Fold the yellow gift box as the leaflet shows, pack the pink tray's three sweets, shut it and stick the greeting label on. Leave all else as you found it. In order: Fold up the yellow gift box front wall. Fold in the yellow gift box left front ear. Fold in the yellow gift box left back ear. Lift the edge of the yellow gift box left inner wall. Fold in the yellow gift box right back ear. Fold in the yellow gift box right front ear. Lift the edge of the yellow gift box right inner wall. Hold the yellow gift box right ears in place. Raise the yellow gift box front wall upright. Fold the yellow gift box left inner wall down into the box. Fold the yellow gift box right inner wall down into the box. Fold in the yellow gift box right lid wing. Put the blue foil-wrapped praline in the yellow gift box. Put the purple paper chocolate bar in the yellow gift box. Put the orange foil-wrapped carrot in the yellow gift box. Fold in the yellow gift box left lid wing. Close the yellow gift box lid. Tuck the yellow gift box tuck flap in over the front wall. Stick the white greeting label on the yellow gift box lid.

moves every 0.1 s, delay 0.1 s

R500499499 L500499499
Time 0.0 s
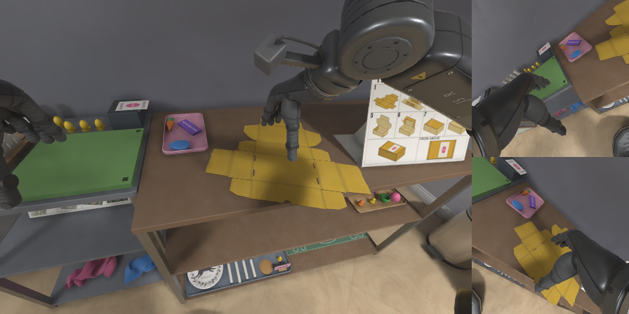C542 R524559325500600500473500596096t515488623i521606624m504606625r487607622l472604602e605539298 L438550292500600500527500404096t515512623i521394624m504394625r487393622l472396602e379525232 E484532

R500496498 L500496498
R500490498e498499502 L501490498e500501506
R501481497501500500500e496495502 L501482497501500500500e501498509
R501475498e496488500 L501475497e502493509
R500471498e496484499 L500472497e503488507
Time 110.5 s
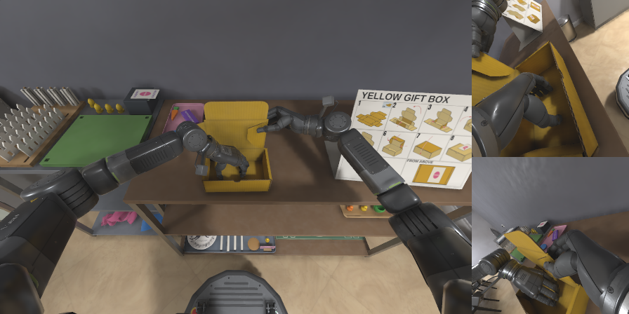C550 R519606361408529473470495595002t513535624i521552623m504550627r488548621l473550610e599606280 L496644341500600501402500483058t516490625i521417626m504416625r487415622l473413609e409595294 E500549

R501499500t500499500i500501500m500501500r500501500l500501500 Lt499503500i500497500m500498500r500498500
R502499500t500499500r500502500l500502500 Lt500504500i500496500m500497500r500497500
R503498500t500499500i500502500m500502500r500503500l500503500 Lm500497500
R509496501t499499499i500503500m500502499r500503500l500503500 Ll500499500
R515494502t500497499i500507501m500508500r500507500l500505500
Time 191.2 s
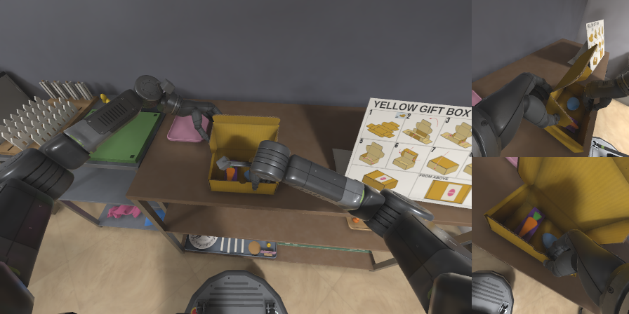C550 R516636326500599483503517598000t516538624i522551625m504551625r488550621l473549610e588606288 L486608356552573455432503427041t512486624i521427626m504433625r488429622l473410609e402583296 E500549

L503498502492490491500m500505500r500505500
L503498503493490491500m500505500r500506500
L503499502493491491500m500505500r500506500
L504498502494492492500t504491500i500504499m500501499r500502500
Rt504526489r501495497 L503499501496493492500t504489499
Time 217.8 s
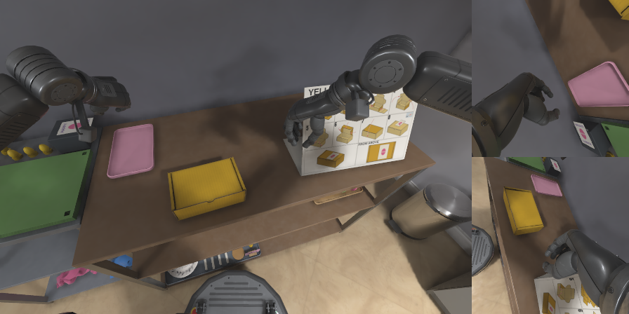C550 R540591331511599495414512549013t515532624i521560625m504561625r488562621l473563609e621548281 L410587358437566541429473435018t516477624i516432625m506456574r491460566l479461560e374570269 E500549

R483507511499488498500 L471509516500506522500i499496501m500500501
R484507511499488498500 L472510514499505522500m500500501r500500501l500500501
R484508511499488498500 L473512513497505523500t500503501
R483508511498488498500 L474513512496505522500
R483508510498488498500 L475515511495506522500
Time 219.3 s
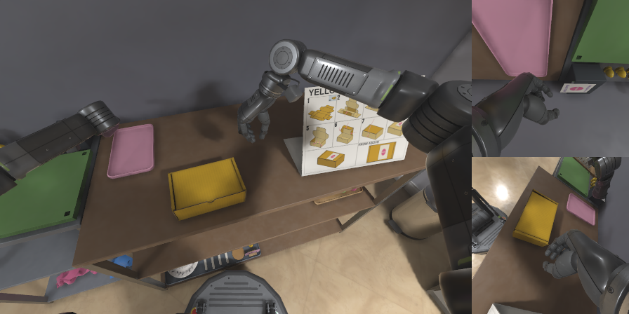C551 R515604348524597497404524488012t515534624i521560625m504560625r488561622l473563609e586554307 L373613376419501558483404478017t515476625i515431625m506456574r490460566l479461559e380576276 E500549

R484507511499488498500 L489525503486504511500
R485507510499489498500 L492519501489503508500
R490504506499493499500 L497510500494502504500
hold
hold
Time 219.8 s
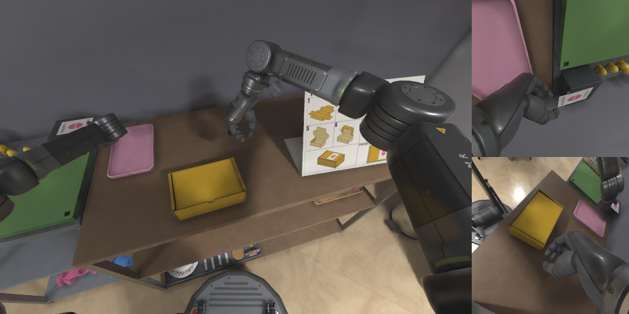C551 R508608354528596499408526470012t515534624i521560625m504560625r488561622l473563609e571556311 L368625378422500563500400500017t515476625i515431625m506456574r490460566l479461559e385579281 E500549

hold
hold
hold
R501498498
L501497499
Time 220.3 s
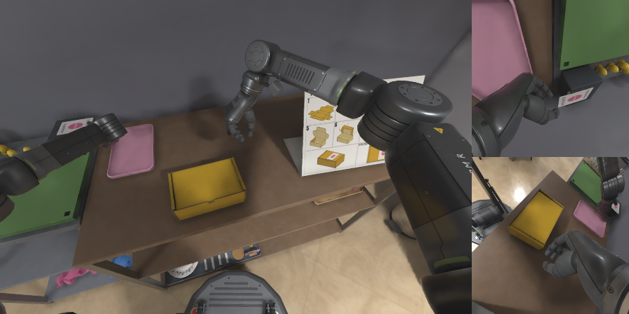C551 R508608354527596499408526470012t515534624i521560625m504560625r488561622l473563609e571556311 L368625378422500563500400500017t515476625i515431625m506456574r490460566l479461559e385579281 E500549

hold
hold
hold
L494506505
L486512511
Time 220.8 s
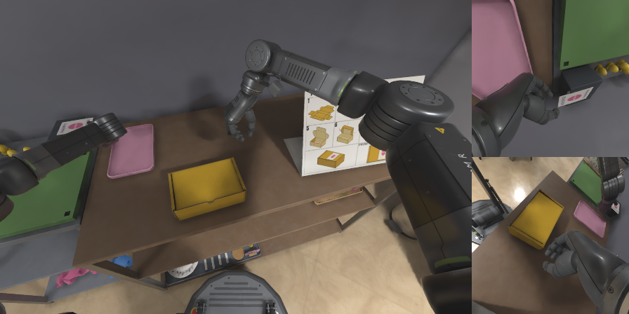C551 R508608354527596499408526470012t515534624i521560625m504560625r488561622l473563609e571556311 L368625378422500563500400500017t515476625i515431625m506457574r490460566l479461559e385579281 E500549

L483513514
L484507514
L485501513500500500500
L485498512
L485498512
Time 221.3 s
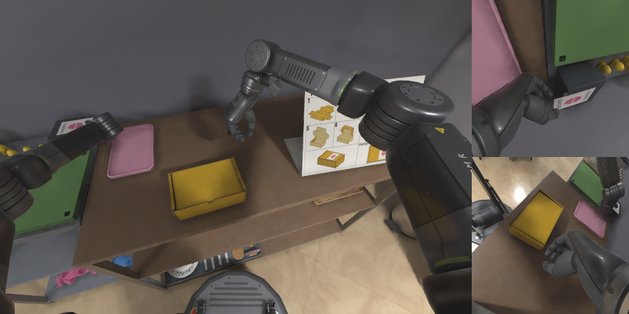C551 R508608354528596499408526470012t515534624i521560625m504560625r488561622l473563609e571556311 L359630386422500563500400500017t515476625i515431625m506457574r490460566l479461559e390581285 E500549

L486499510
L491498506
hold
hold
hold
hold
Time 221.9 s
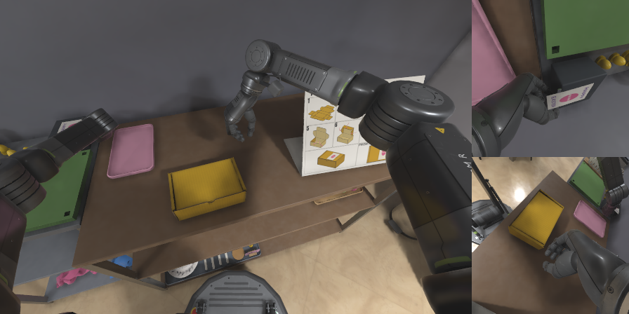C551 R508608354528596499408526470012t515534624i521560625m504560625r488561622l473563609e571556311 L354630389422500563500400500017t515476625i515431625m506457574r490460566l479461559e393581288 E500549

Lt501495500i500503500
Lt500493500i500505500
Li500505500
Lt500495500i500505500
Lt500495500i500505500
Lt500495500i500506500
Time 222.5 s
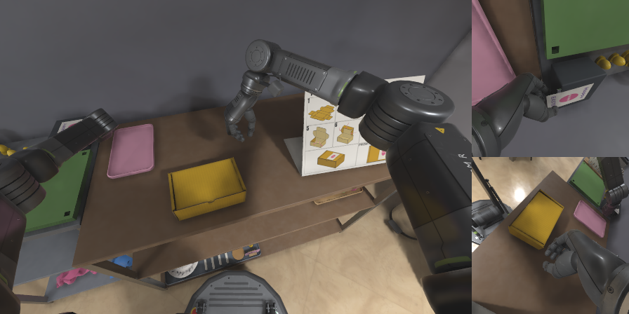C551 R508608354527596499408526470012t515534624i521560625m504560625r488561622l473563609e571556311 L354630389422500563500400500008t515469625i515436626m506457574r490460566l479461559e393581288 E500549

Lt500495500i501506500
Lt500495500i501506500
Lt500495500i501506500
Lt500495500i501506500
Lt500497499i500503499
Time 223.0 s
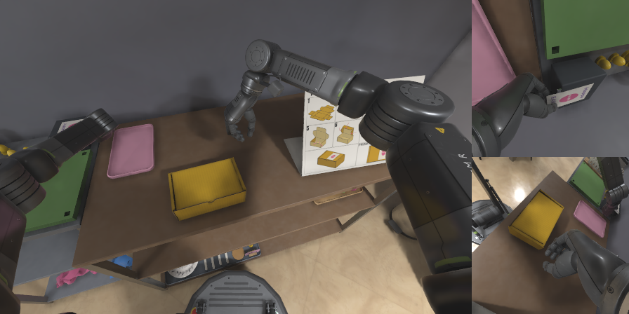C551 R508608354527596499408526470012t515534624i521560625m504560625r488561622l473563609e571556311 L354630389422500563500400500000t515462625i516445626m506457574r490460566l479461559e393581288 E500549

Lt500491497i501509497m500500499r500500499l500500499
Lt501485494i502514494m500500497r500500497l501500497
Lt502480492i503516493
Lt502480492m500500497r500500497l501499497
Lt502481493i502513494m500500497r500500497l501499498
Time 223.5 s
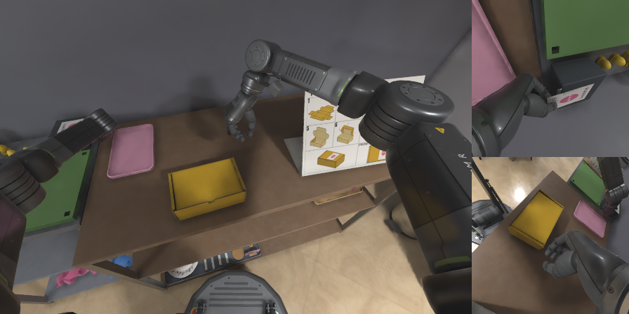C551 R508608354528596499408526470012t515534624i521560625m504560625r488561622l473563609e571556311 L354630389422500563500400500000t515461625i517451625m506457571r490460563l479461557e393581288 E500549

Lm500500497l500500498
Lm500500497r500500497l500500498
Lt503483493i494512493m500500497l500500498
Lt505489495i494509495m500500497r500499497l500499498
hold
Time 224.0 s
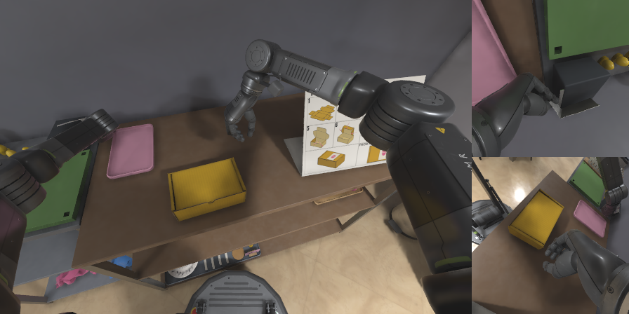C551 R508608353528596499408526470012t515534624i521560625m504560625r488561622l473563609e571556310 L355631389422501563499400500000t511449621i524454624m506456567r490460560l479460554e393581288 E500549

Lt506495498i499512494m500500497r500499498l500499498
hold
hold
L505488500m500499498r499499499l500499499
L512480501
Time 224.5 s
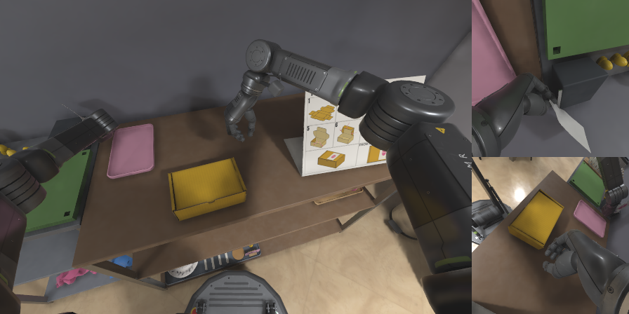C551 R508608353528596499408526470012t515534624i521560625m504560625r488561622l473563609e571556310 L355630389422501563499400500000t510447619i522453624m506455564r490459557l478459551e394581288 E500549

L525472501r499499499
L539468500r500498499
L547473495i498509495
L546476496i499505497e503491506
L530485497t505497499
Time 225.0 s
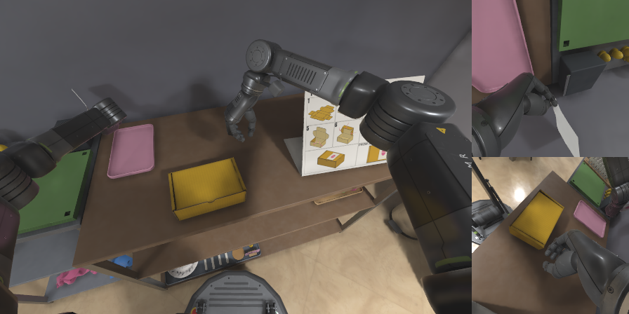C550 R508608354527596499408526470012t515534624i521560625m504560625r488561622l473563609e571556311 L368619390422500563500400500000t511446619i520461621m506454563r490457556l478458551e392578289 E500549

L512493498i499502499
hold
hold
hold
L507498497500503500500t504502502i500499501
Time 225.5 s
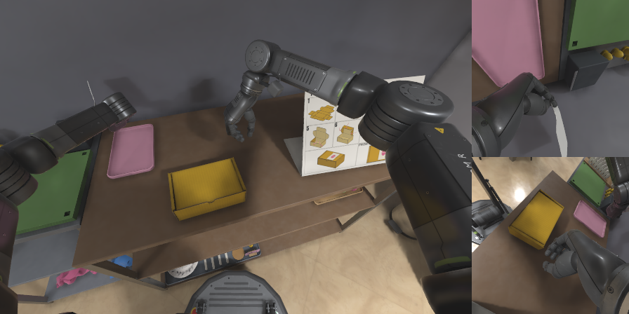C551 R508608354528596499408526470012t515534624i521560625m504560625r488561622l473563609e571556311 L375615389422500563500400500000t512444618i519463619m506454563r490457556l478458551e393576290 E500549

L514497495500506499500t504507504i499494503
L522495491499511498500t503508504i498493503
L528494489499514498500m500501500r500500501
L532494487499515498500l500500501
L535495486499516498500
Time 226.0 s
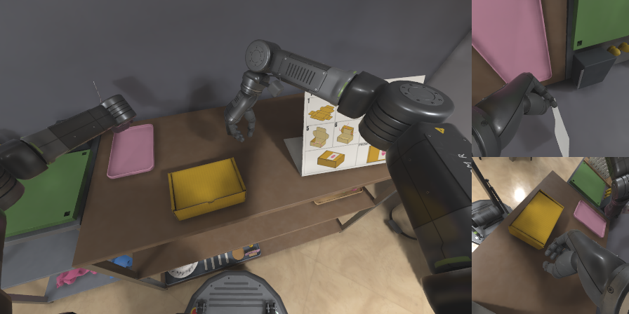C551 R508608354527596499408526470012t515534624i521560625m504560625r488561622l473563609e571556311 L383614387431503572498400501000t511445619i519462620m506454563r490457556l478458551e388575286 E500549

L536495485498516497500
L536495485498516497500t506504502i499495503
L536495483499515497500t506502501i499496502
L537496482499515498500t506503502i499495502r500500499
L538496480499516498500t507502502i499496502l501500499
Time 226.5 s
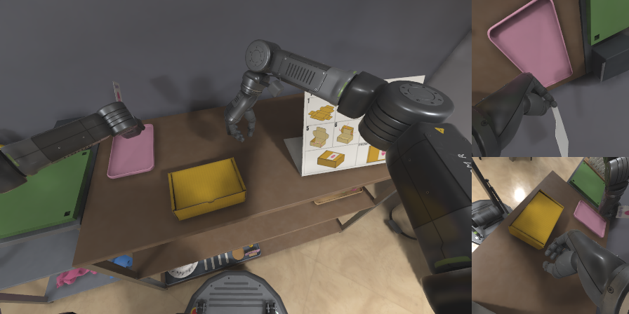C551 R508608354527596499408526470012t515534624i521560625m504560625r488561622l473563609e571556311 L401613380453507588494400505000t509448620i519461621m506455563r490457557l478458551e382574279 E500549

L537497479499516498500t507503502i499494502l501500500
L538498478499516497500t507502502i499495502
L539498477498516497500t507499501i500498501m500501501r500501501l500501501
L539498476498516498500
L540499474499516498500t507501501i499496502
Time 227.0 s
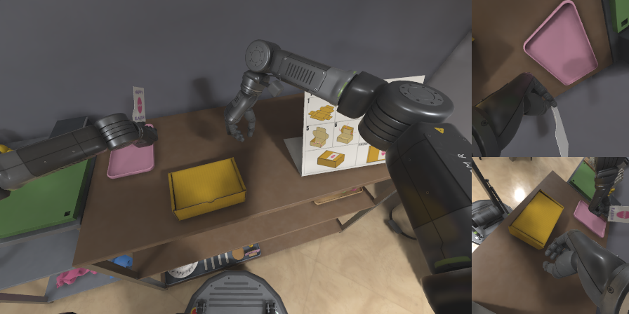C550 R508608354528596499408526470012t515534624i521560625m504560625r488561622l473563609e571556311 L421612371479511597491401509000t509448620i519461621m506455563r490457556l478458551e378573274 E500549

L539500472499515497500
L539500471499515497500
L539501469498516497500e497497496
L539502468499516498500
L539502467499516498500
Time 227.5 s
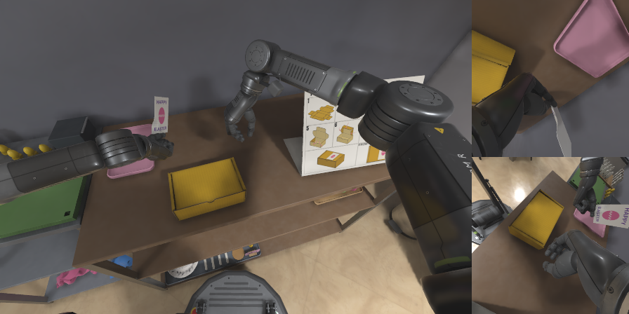C550 R508608354528596499408526470012t515534624i521560625m504560625r488561622l473563609e571556311 L441613357506514599490402514000t509449620i519461621m506455564r490458557l478459552e376573271 E500549

L539503466499516497500r500499499
L539502465498516497500t507500501i499497501
L538502463498516497500i499496502
L539503461499516498500
L537504460499516498500
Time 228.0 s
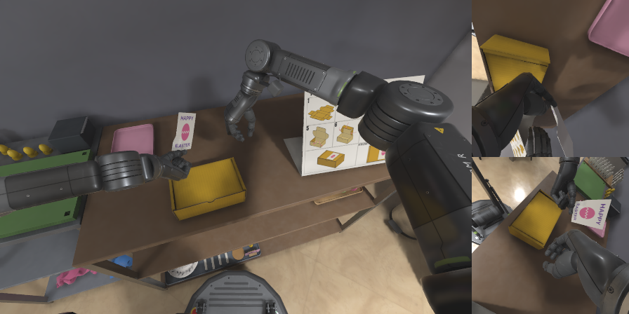C550 R508608354528596499408526470012t515534624i521560625m504560625r488561622l473563609e571556311 L461614340534515593490402519000t509448620i519461621m506455564r490457556l478459552e376574271 E500549

L537504459499516497500t506508504i498489504r500501501
L534503460499515497500m500501505r500502504l501501503
L529504467499513498500m500501507r500502506l501501505
L522504477499510499500t507500501i499497501m500501504r500501503l501501502
L512503489m501500500r500499499l500499499
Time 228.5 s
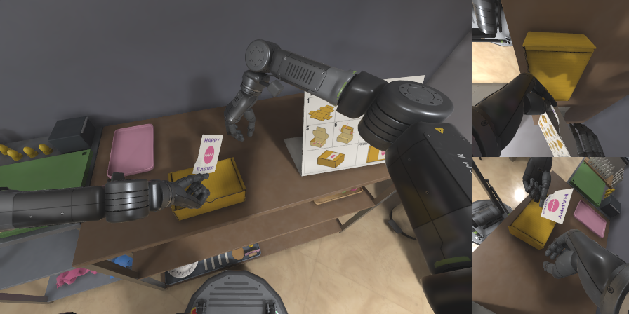C550 R508608354528596499408526470012t515534624i521560625m504560625r488561622l473563609e571556311 L479617321557514581491403523000t508449621i519460621m506456566r490459560l479460554e378578272 E500549

Lm500500498r500500497
L502499499500501500500m500500497r500500497l500499498
Lr499499498l500499498
hold
Lr500499499
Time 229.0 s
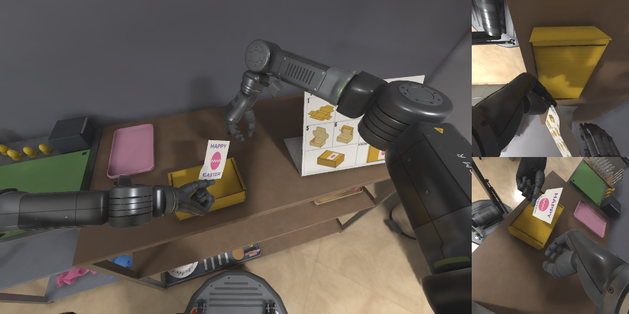C550 R507608354528596499408526470012t515534624i521560625m504560625r488561622l473563609e571556311 L482618318561515578492403524000t508449621i519460621m506455566r490458558l478459553e379579273 E500549

hold
hold
hold
L501500500
hold
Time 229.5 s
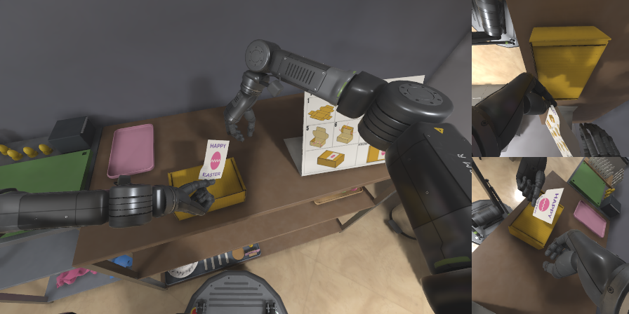C550 R507608354527596499408526470012t515534624i521560625m504560625r488561622l473563609e570556311 L482618318561515578492403524000t508449621i519460621m506455566r490458557l478458552e379579273 E500549

hold
hold
L502498498494498494500
L503498497488497489500
L503498496485496486500
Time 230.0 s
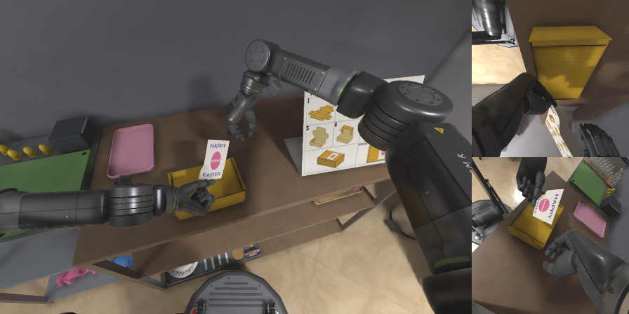C550 R507608354527596499408526470012t515534624i521560625m504560625r488561622l473563609e571556311 L483618318561515578490404527000t508449621i519460621m506455566r490458557l478458552e379579273 E500549

L503498496485497486500
L502498496485497486500
L503498497485496486500
L503498497485496486500
L503498497485497486500
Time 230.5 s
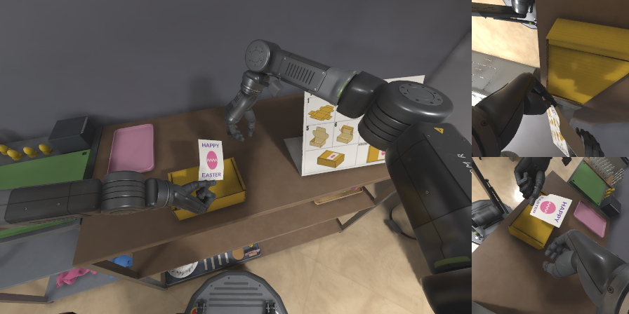C550 R508608354528596499408526470012t515534624i521560625m504560625r488561622l473563609e571556311 L483617317560521577465420548000t508449621i519460621m506455566r490458557l478458552e376577269 E500549

L503498497485497486500
L503499496485497486500
L503499496485497486500
L503498496485497486500
L503498497485496486500
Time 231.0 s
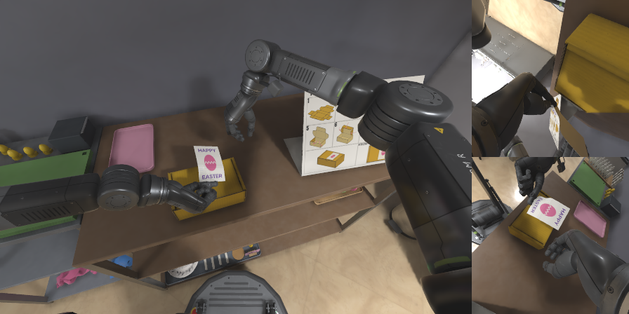C550 R508608354527596499408526470012t515534624i521560625m504560625r488561622l473563609e571556311 L485617315561526575445446564000t508449621i519460621m506455566r490458557l478458552e374574266 E500549

L503498497485496486500
L503498497485496486500
L503499496485497486500
L503499496485497486500
L503498496486497487500
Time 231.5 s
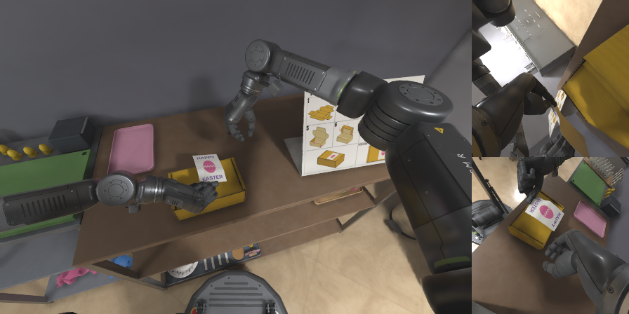C550 R508608354527596499408526470012t515534624i521560625m504560625r488561622l473563609e571556311 L485617314563530571432478570000t508449621i519460621m506455565r490458557l478458552e373577263 E500549

L503498497491498491500
hold
hold
hold
hold
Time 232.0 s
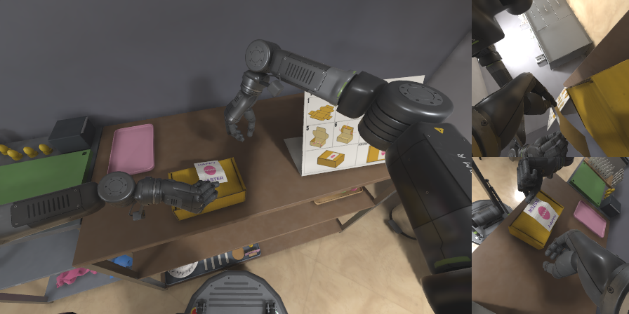C550 R508608354527596499408526470012t515534624i521560625m504560625r488561622l473563609e571556311 L486617314565531569428496569000t508449621i519460621m506455565r490458557l478458552e373583260 E500549

hold
L501499498
hold
L501499498
hold
hold
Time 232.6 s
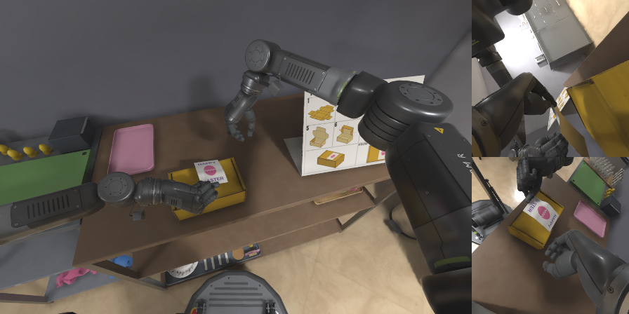C550 R508608354528596499408526470012t515534624i521560625m504560625r488561622l473563609e571556311 L486617313565531569428496569000t508449621i519460621m506455565r490458557l478458552e373583260 E500549

hold
R484503487e495498501 L502510498494500499500
R467508475e489500502 L503519497489500497500
R456511468e484502502 L503522497490500497500e507523494
R458511470 L501517499e506521491
R464515474 L501510499
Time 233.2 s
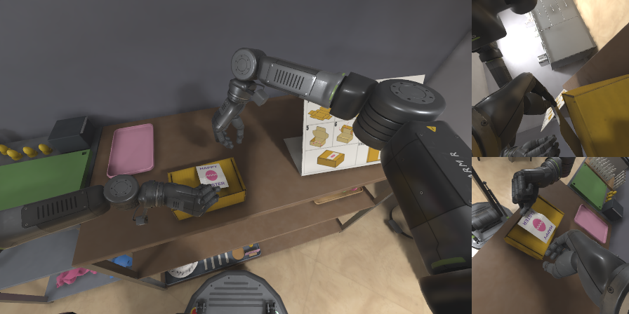C551 R497611346528596499408526470012t515534624i521560625m504560625r488561622l473563609e567556312 L487623312566536566428506569000t508449621i519460621m506455565r490458557l478458552e375587259 E500549

R471520479 L501504499500500500500
R479524486
R484525490
R491520494
R497514497
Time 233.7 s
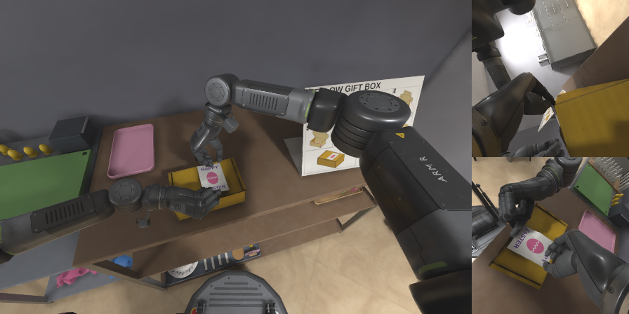C550 R483621337528596499408526470012t515534624i521560625m504560625r488561622l473563609e559562312 L487626313566537565428507569000t508449621i519460621m506455565r490458557l478458552e376591257 E500549

R501510499 L500498500
R501509499 L500498501
R501506499
Rm500502501
Ri500502501 L501500500
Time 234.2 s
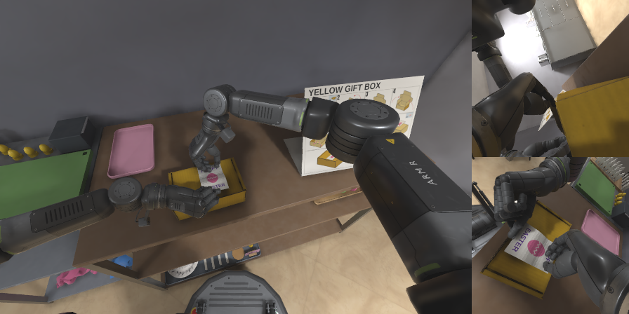C550 R481626337527596499408526470010t515534624i521559624m504558624r488561622l473563609e558565312 L487626313566536565428507569000t507449621i519460621m506455565r490458557l478458552e376591258 E500549

Rm500504502
Rm500505502
Ri500504502m500506503
hold
Rm500507503 L501499501
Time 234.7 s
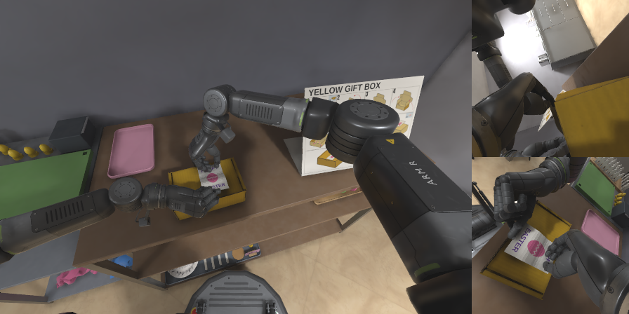C550 R481626337527596499408525470010t515534624i521558625m504558624r488561622l473563609e558565312 L487626313566536565428507569000t507449621i519460621m506455565r490458557l478458552e376591258 E500549

Ri500505502
Rm500507503
Ri500506501m500507503
Rm500507503
Rm499508503
Ri501506501
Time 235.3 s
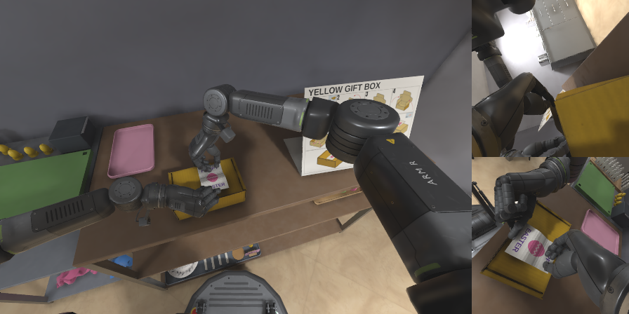C550 R481626337527596500408525470011t515534624i521559625m504559624r488561622l473563609e558565312 L487626314566536565428507569000t507449621i519460621m506455565r490458557l478458552e376591258 E500549

L502499499
Ri501506502m499508504 L502499498
Rm499509504 L502499497
Ri500506502 L502499498t508499500i499498501m500500498
L502499497t508498500r499499499l500500499
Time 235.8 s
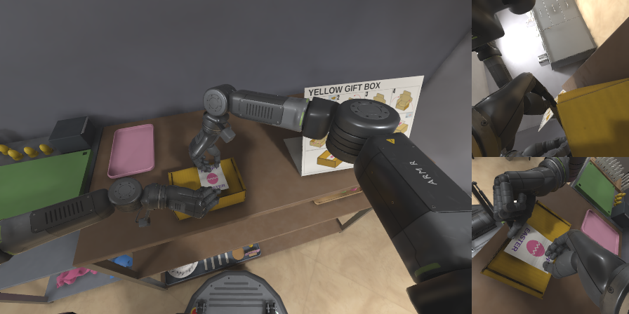C550 R481626337527596500408525470011t515534624i521560625m504559625r488561622l473563609e558565312 L487626313566536565428507569000t507449621i519460621m506455565r490458557l478458552e376591258 E500549

L502498497t509496500i500500501
Rm500510504 L502499496t508494499i500501500
L502498496t508493498i500502499
Ri500507501 L502499496t507507503i498488504m500501501r500501502l501501502
L502498495m500502505r500502505l501502504
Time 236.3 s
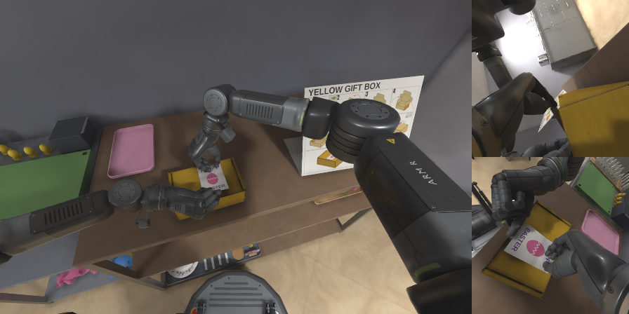C550 R481626337527596499408525470011t515534624i521560625m504559625r488561622l473563609e558565312 L487626312566536566428506569000t508449621i519461621m506454564r489457556l478458551e376591257 E500549

Lt509490496i501505498m500502503r500502504l501501503
Rm499511504 L502498495i501505498m501500500r501500500l501500500
L502498495t509489496m501499497r500499497
Ri501505502 L502498495t507507504i498488505m500500501r500500499l501500500
Lm500501504r500501503l500501503
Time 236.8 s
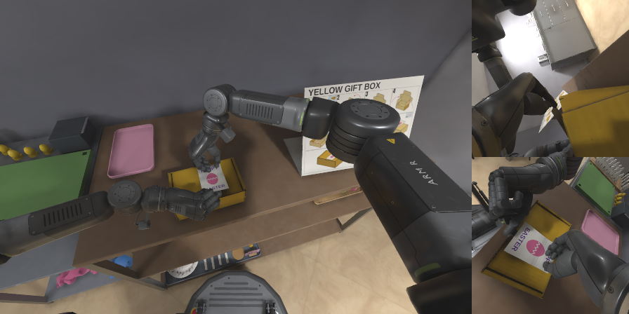C550 R481626337527596500408526470012t515534624i521561625m504560625r488561622l473563609e558565312 L488625311566537565428507569000t508449621i519462621m507455565r490458558l479459553e376591257 E500549

L501499499t508490497i501505498m500502505r500501504
Rm499511504 Lt509492497i501504498m500501501r500500501l500500501
Lt507506502i498490503
Lt507507503m500500502r500500501l501500501
Lt506502501i499494502m500500504
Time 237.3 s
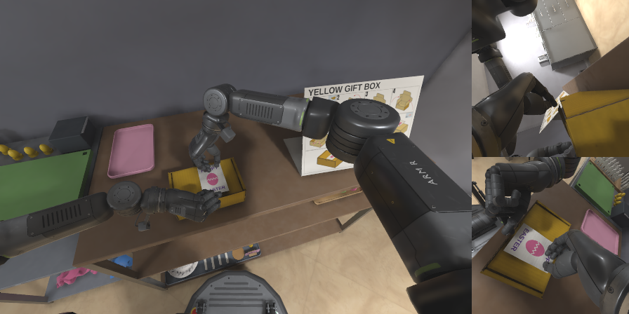C550 R481626337527596500408525470012t515534624i521561626m504560625r488561622l473563609e558565312 L488625310566537565428507569000t508451622i519459621m506456567r490459561l478460555e375590257 E500549

L499499499m500500502r500500501l500500501
L491494494i500495503r500500499l500500499
R503503498i501505501 L481489489m500500499e488489478
R504494492i500503501m500510504 L469487489t506502501i501495502m500500499e484485468
R506487485 L461488492t505506503i500491503e484483464
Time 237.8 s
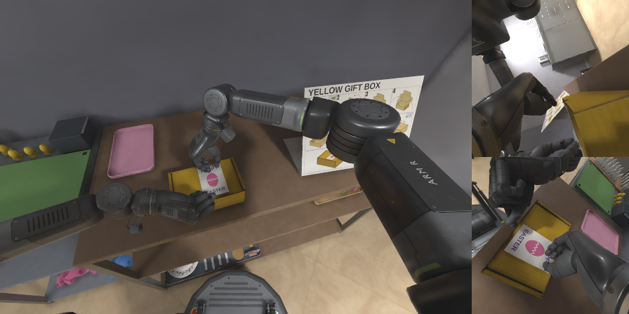C550 R482626337527596500408526470014t515534624i522563626m504562625r488561622l473563609e558565312 L482623308566537565428507569000t508451621i519458622m506456569r490459561l479461556e373588253 E500549

R508490479i500498499m500507503e516490500 L457490498500500500500m500501502r500500502l500500502e486482466
R509499478i500496499m500496499 L456492503t504502501i501495502m500501501r500500501l500500501e490484471
R507510485m500491497 L455494506r499500500l500499500e492483476
R504515492m500491496 L458495507m500500499r500500498e494484482
R501512498 L472497505i501496502m500500499l501500499e496489489
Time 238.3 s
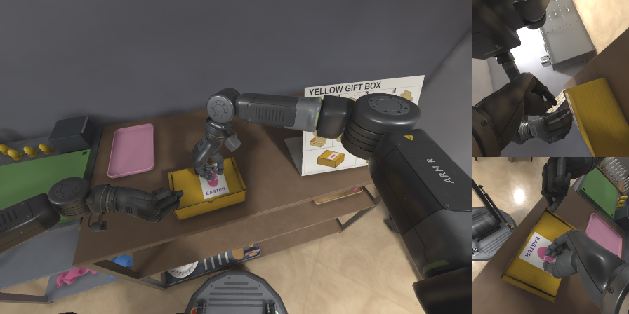C550 R485625329527596500408526470014t515533624i521561626m504563627r488561622l473563609e564562312 L460618308566537565428507569000t509451622i520457622m506457570r490459562l478460556e367579238 E500549

Lt503502501m500500499l501500499
L500499501m500500499
Li501496502
Rm500503501
Ri500503500m501503502r500501501 Lt502502501
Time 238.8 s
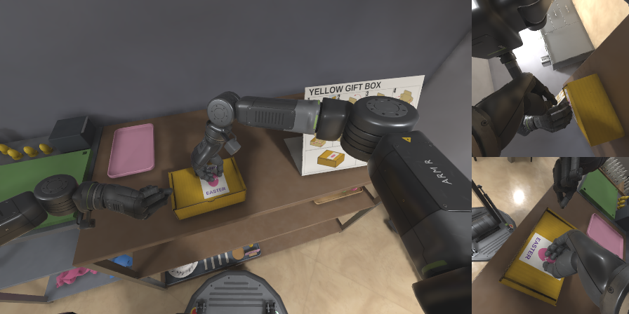C550 R484626328527596500408525470010t515533624i521559625m504559624r488560621l473563609e565564312 L456618309566537565428507569000t509451622i521456623m506456569r490459561l479460555e366576235 E500549

Lt502506502i500493503m500500501r500500501l500500501
Rm500504502r499502501 Lm500500503r500500503l500501502
Ri499503501 Lm500500504r500501504l500501503
Rm500505502 Lt502504501m500500504l500501503
R503503500m500505503 Lr500500502
R504496497
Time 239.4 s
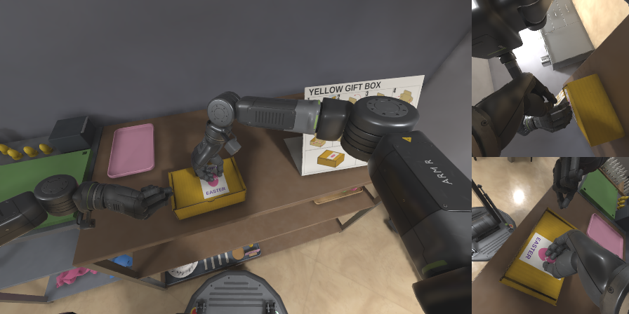C550 R484626328527596500408525470011t515534624i520560625m504559624r487560622l473563609e565564312 L456618309566537565428507569000t509455623i521452625m506456573r490460565l478461559e366576235 E500549

R505486493i500503501 Lt502500500i500498500
R507484485i501500500m500504502 Lt502499500i501500500
R508489478i501498500m500499499r501499499 Li500499500
R508500478m500497499
R505508485m500497499
